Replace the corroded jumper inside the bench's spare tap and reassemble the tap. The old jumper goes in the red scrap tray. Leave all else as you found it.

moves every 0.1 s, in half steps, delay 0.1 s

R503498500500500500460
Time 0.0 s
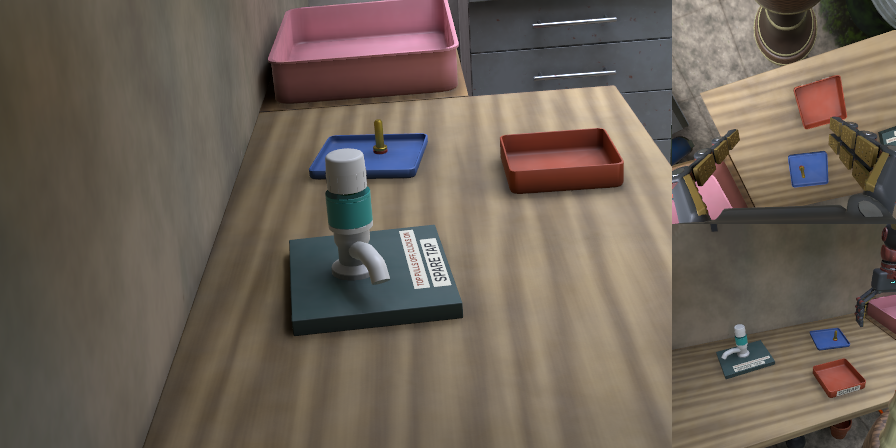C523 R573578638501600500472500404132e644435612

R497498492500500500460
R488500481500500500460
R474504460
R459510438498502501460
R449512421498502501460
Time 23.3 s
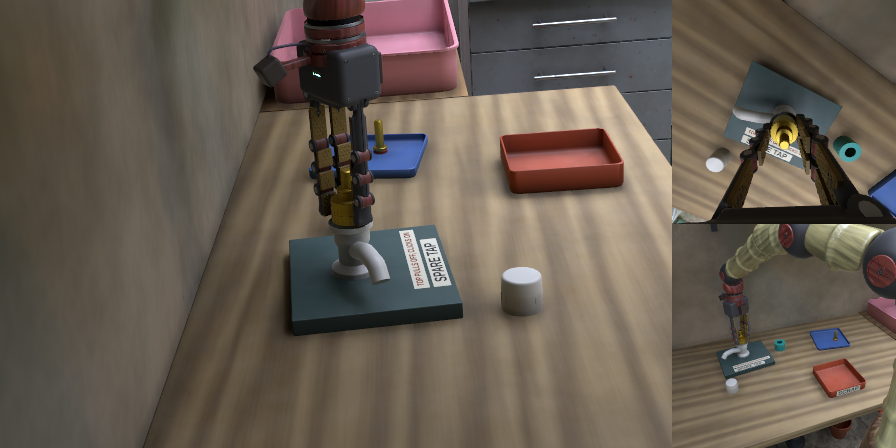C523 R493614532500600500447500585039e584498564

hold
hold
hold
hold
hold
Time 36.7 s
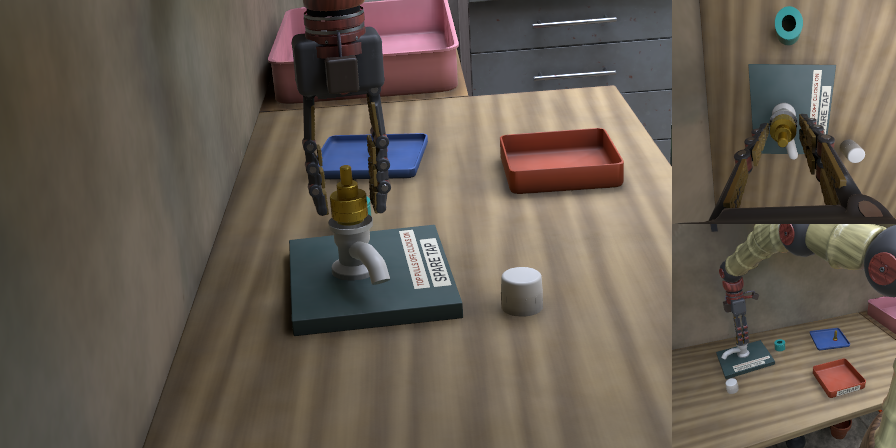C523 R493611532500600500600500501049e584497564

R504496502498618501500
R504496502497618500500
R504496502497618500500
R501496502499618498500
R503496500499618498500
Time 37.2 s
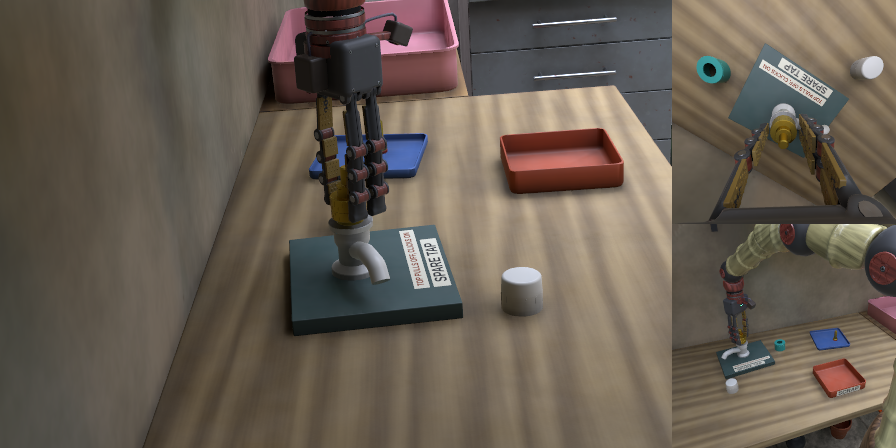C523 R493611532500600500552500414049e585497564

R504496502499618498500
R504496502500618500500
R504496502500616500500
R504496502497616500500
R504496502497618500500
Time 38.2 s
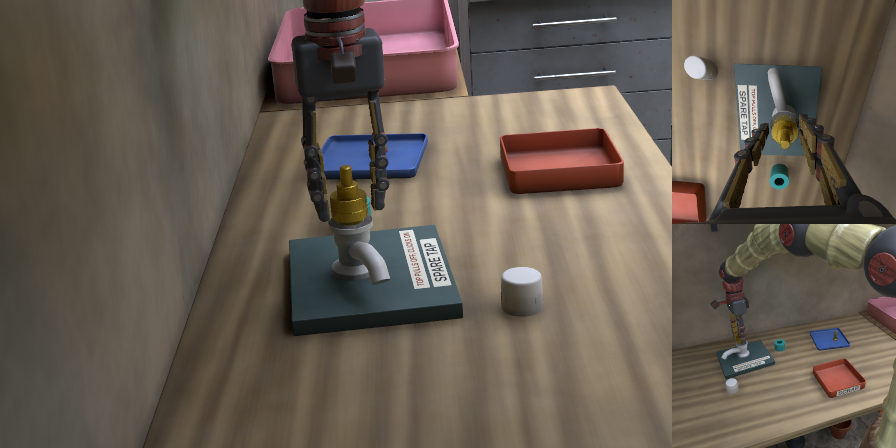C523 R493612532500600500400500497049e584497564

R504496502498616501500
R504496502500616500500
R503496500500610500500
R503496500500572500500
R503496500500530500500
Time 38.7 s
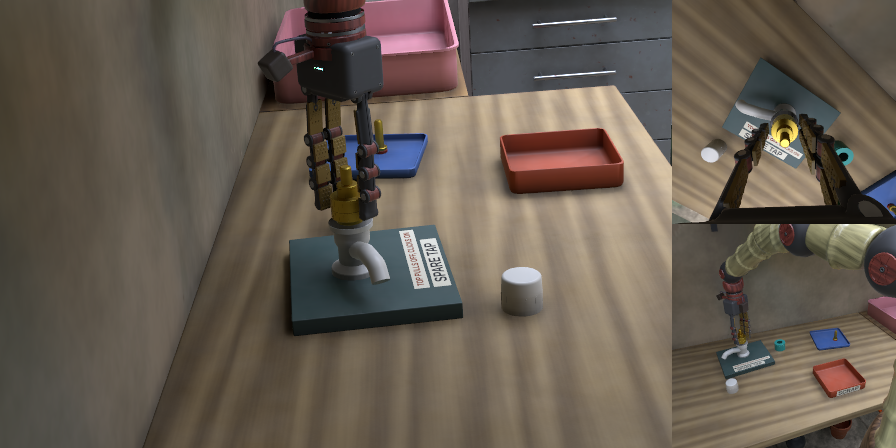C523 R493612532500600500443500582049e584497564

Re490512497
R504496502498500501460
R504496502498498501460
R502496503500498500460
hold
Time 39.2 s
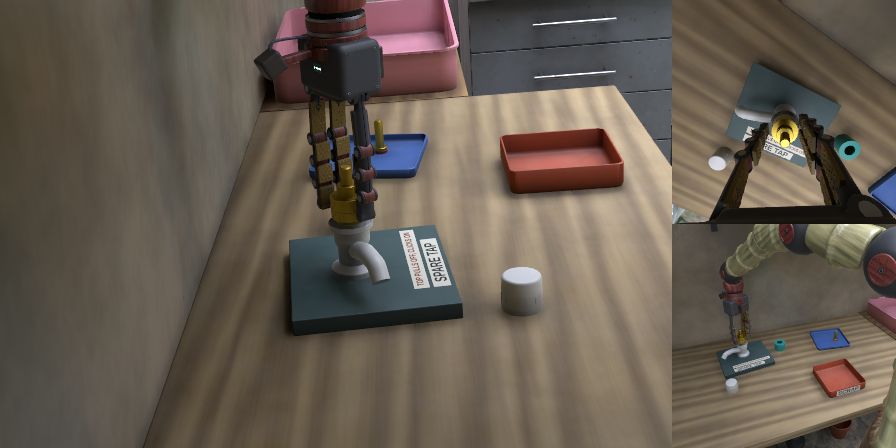C523 R493612532500600500447500585048e584496564

R504496502500500500460
R504494502500500500461
hold
hold
hold
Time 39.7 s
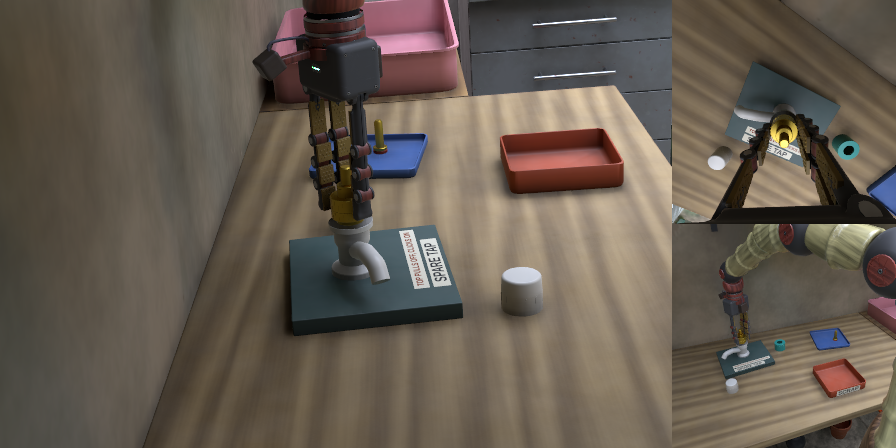C523 R493612532500600500447500585039e584497564

hold
hold
hold
R504494502500454500500
R504494502500408500500
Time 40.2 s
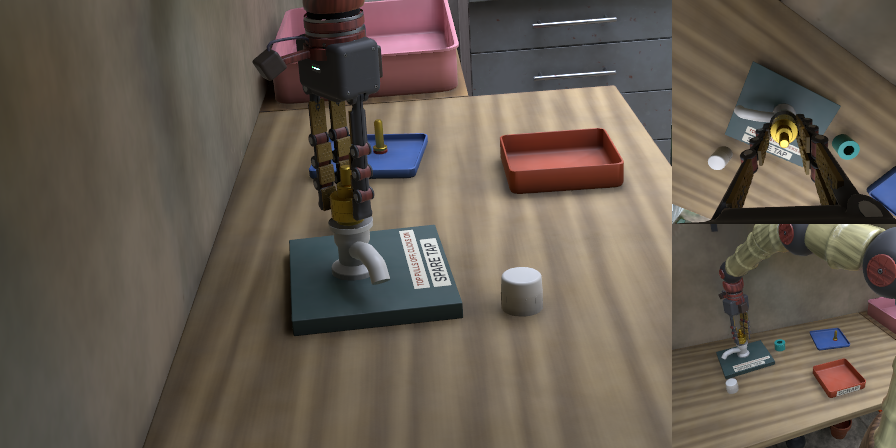C523 R493612532500600500447500585038e584497564

R504494502501384502500
R506494501501382502500
R506494501501382502500
R506494501501382502500
R506492501500382503500
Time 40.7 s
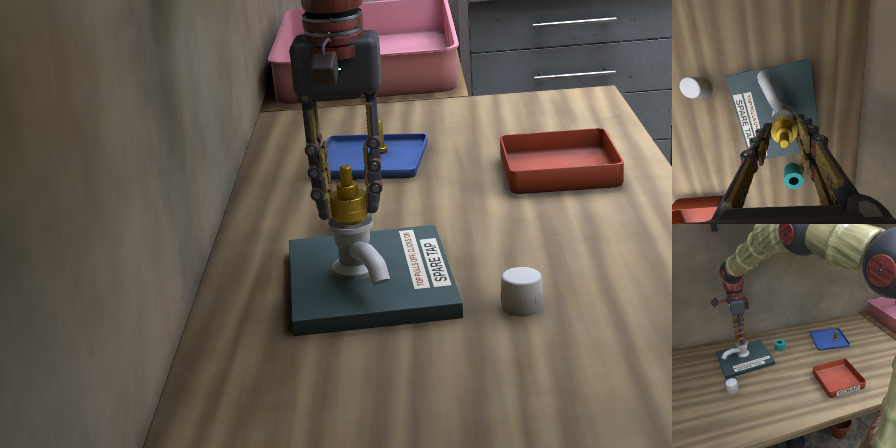C523 R493612533500600500400500508038e584497564

R506492501500382503500
R506492501500382503500
R506492501501382502500
R506492501501382502500
R506492501500382500500
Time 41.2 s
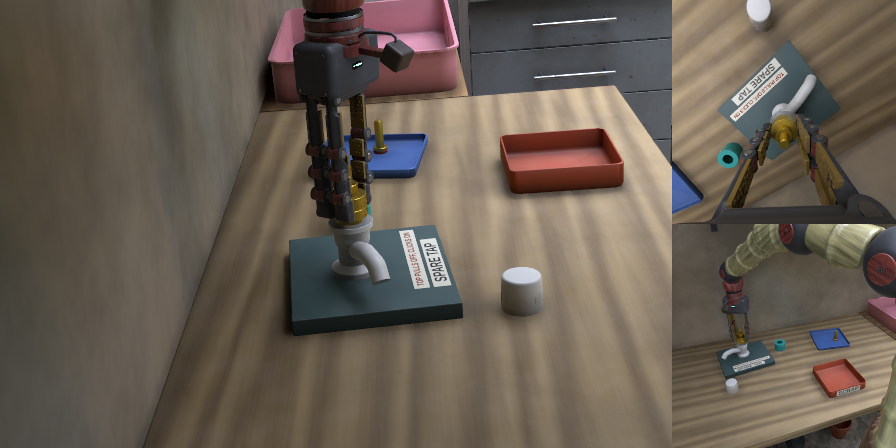C523 R493612533499600500451500413038e584496564

R506492501500382500500
R506492501502382499500
R506490501503382500500
R506490501503382500500
R507490502501382502500
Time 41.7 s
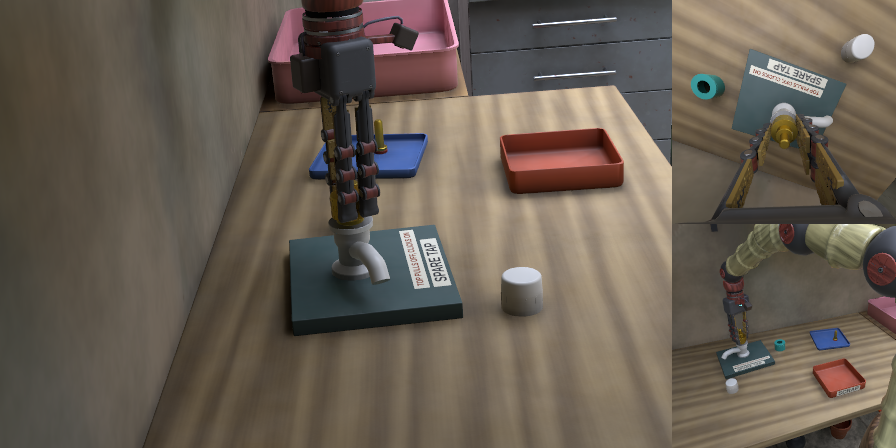C523 R493612532500600499542500409038e584496564

R507490502501382502500
R507490502502382503500
R507490502502382503500
R507490502502382503500
R507490502502382503500
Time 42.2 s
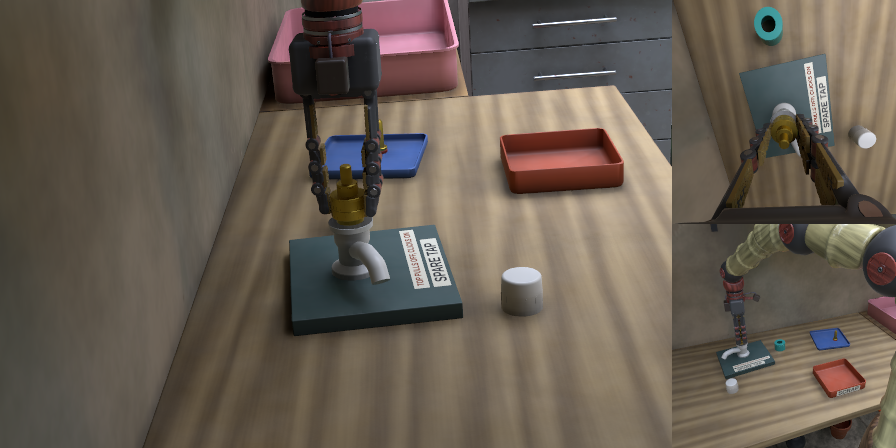C523 R493611532500600499600500500038e584496564

R507490502502382503500
R507490502501382502500
R507488502501382502500
R507488502501382502500
R507488502501382502500
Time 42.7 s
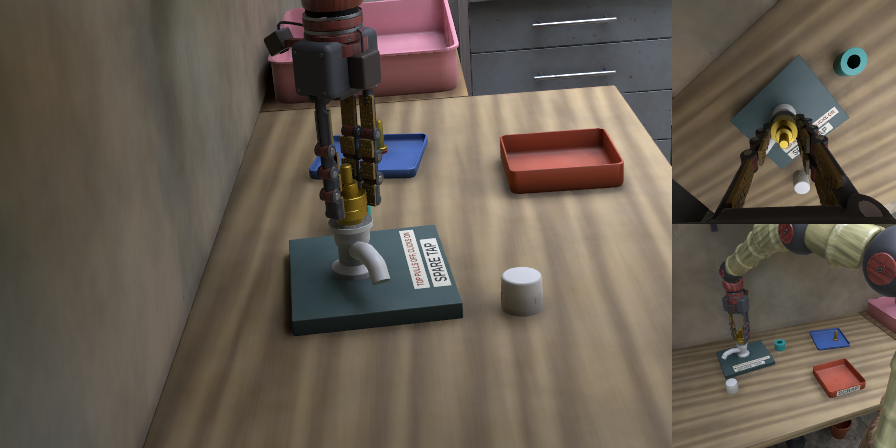C523 R493611532500600500550500587038e584496564

R507488502501390502500
R507488502501428502500
hold
hold
hold
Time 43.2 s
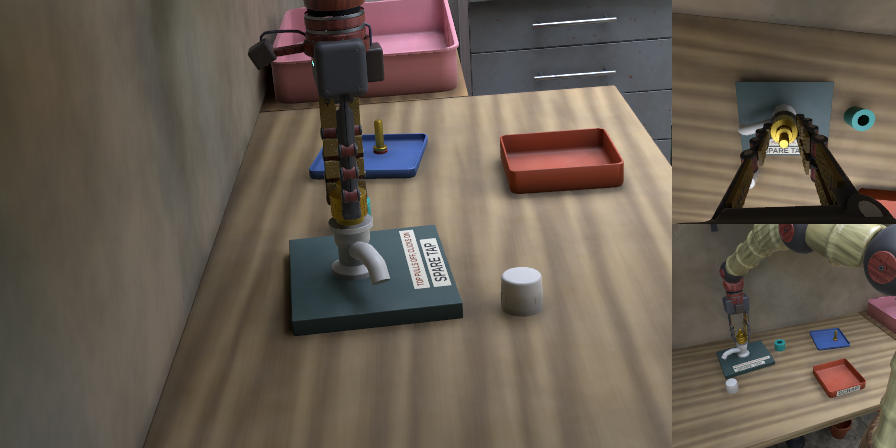C523 R493611532499600500489500599038e585495564

R504488502502500499511
hold
hold
hold
R504494502
hold
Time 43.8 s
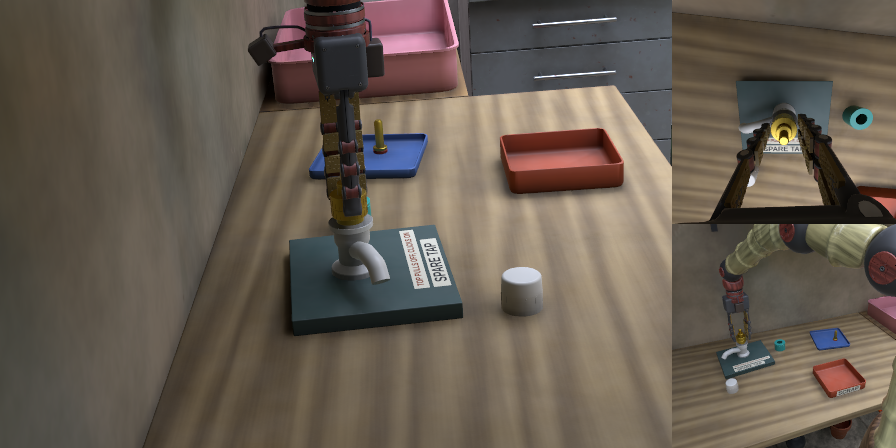C523 R493610532500600500489500599048e585495564

R501500502500522500500
R503498500498562501500
R504496502497592500500
R504496502497602500500
R504496502499602498500
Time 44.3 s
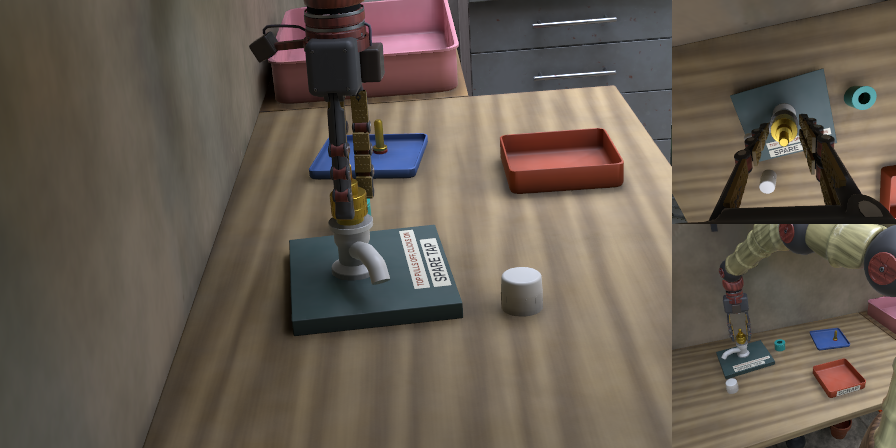C523 R493611532500600500526500597049e585496564

R504498502500604500500
R503498500500604500500
R504498502499604498500
R504496502497602500500
R502496503500602500500
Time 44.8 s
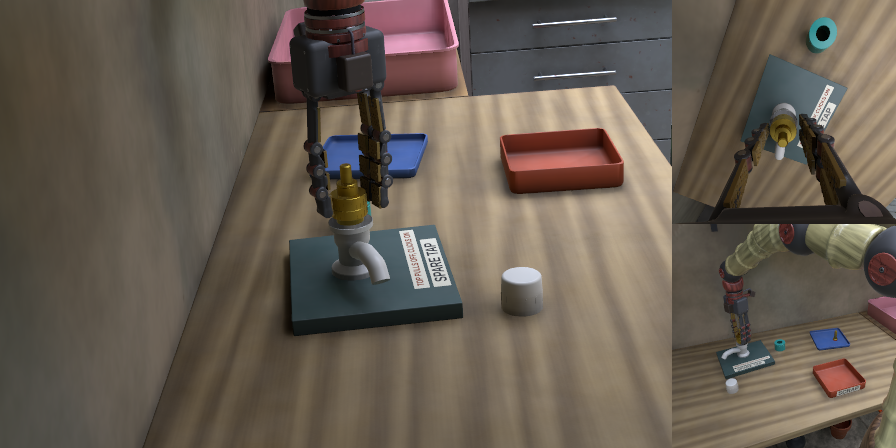C523 R493611532500600500588500547049e584496564

R504496502500604500500
R503498500499604498500
R503498500497604500500
R502498503498604501500
R504496502500602500500
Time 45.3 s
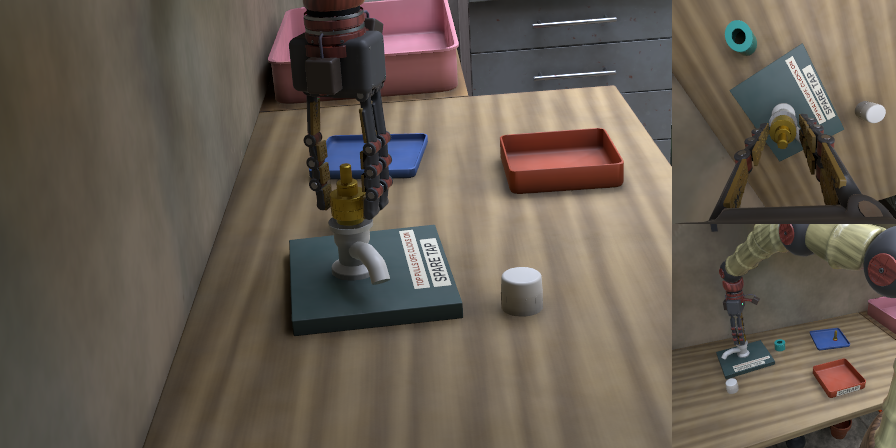C523 R493611532500600500587500450049e584497564

R504496502499602498500
R503496500499582498500
R504496502500544500500
R504496502
hold
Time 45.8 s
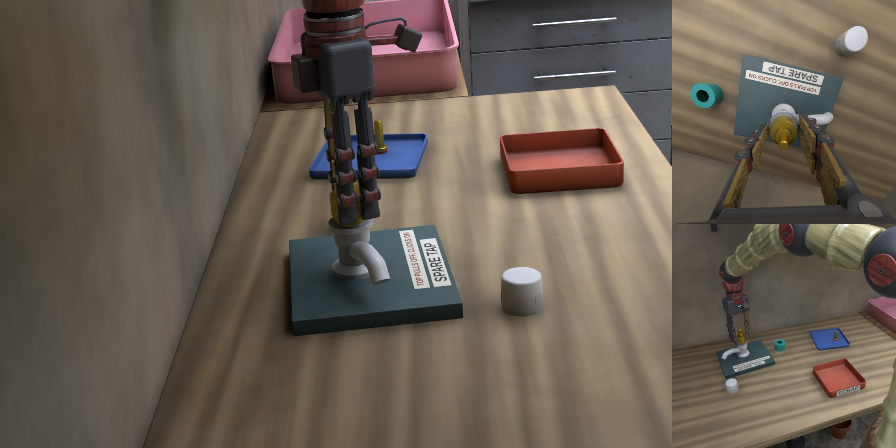C523 R493612532500600500531500405049e584497564

R504496502498498501460
R504496502498500501460
R502494503500500500460
R501494502
hold
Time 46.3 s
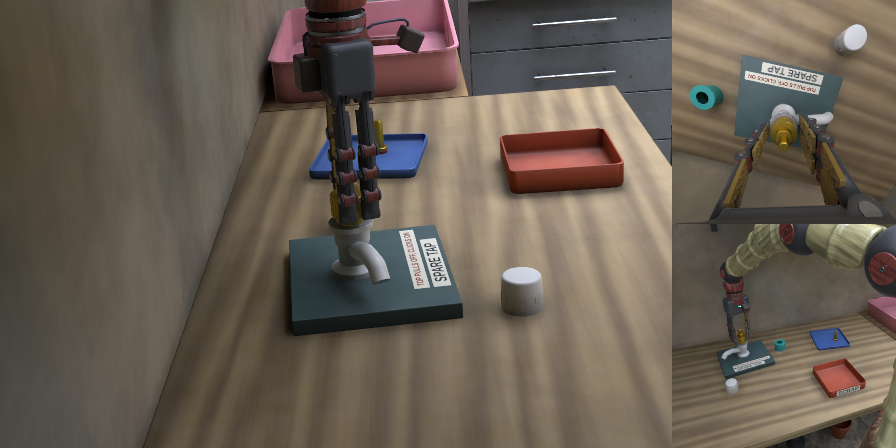C523 R493612533500600500531500405049e584496564

R504496502500500500460
R504496502500500500460
hold
hold
hold
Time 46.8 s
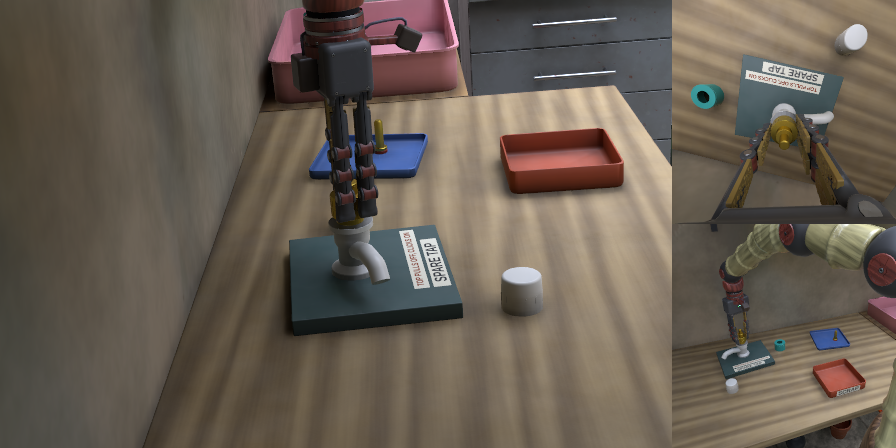C523 R493612533500600500531500405039e584497564

hold
hold
hold
hold
R506496501500460500500
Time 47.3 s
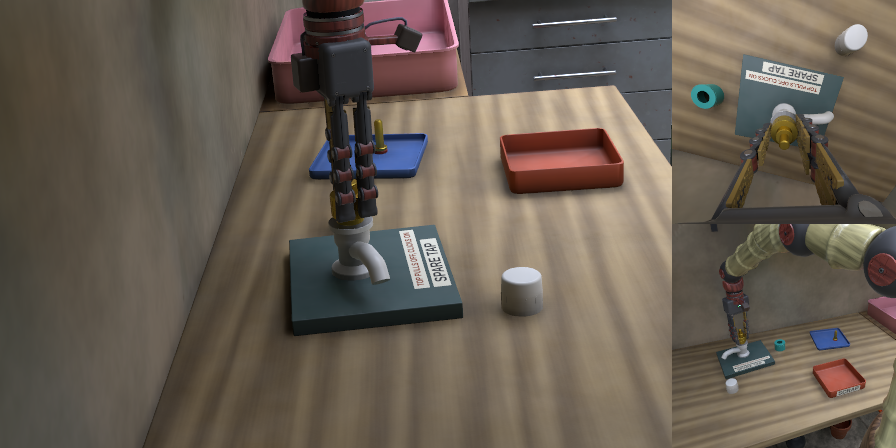C523 R493612533500600500531500405038e584497564

R506494501500418500500
R506494501500398500500
R506494501501396502500
R506494501501394502500
R506492501501394502500
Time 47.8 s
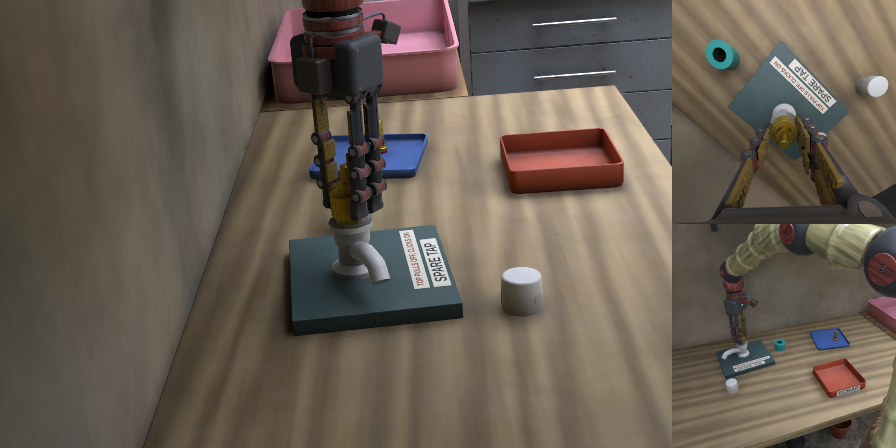C523 R493611533500600500581500441038e584497564

R506492501500396500500
R506492501500396500500
R506492501500396500500
R506490501501396502500
R506490501501396502500
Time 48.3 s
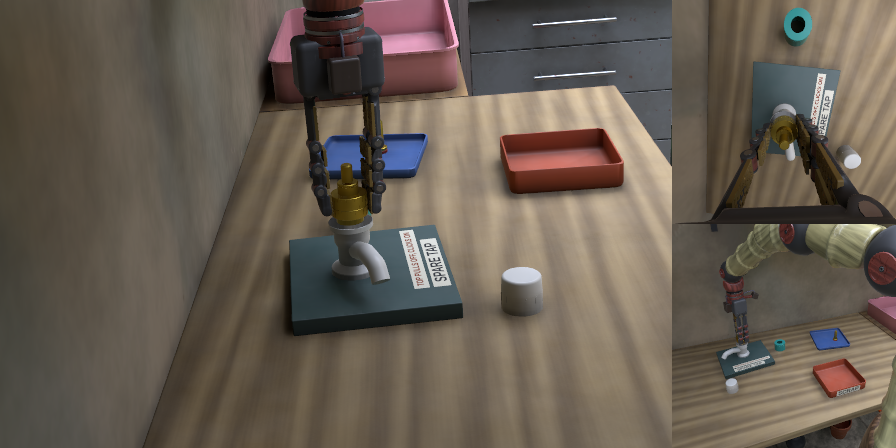C523 R493611533500600500596500529038e585496564

R506490501501396502500
R506492501502396499500
R506492501502396499500
R504492502500396500500
R504494502501404502500
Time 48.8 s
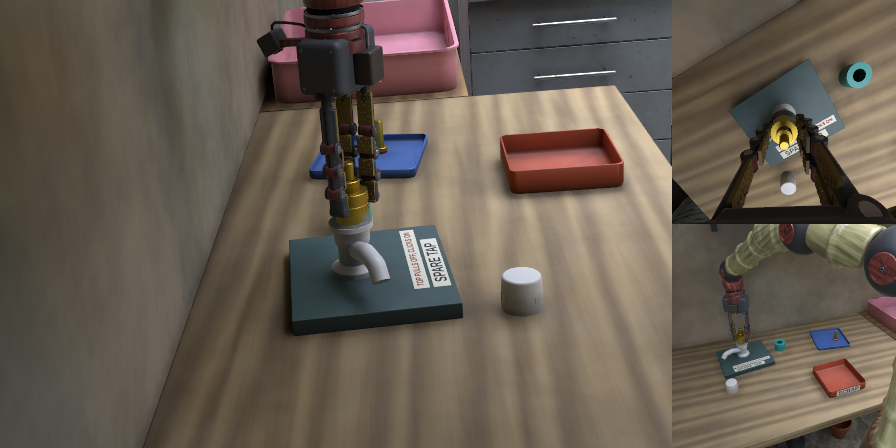C523 R493611532500600500544500590038e585496564

R504494502501438502500
R503494500500474500500
hold
R502494503
R502492503
